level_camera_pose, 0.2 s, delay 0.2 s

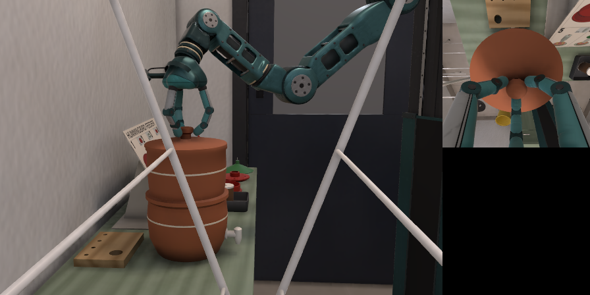R -81 130 1021, 0 100 0, 59 0 81, 33, tips 0 -25 153, 22 13 152, -22 13 152. Base. Camera 418, 0 17 99, 100 1 0
R480532505500600500559500581033t500500500i500500500m500500500 B500500500

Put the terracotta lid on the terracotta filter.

R480526506499600499560501580059t500485500i513508500m486507500
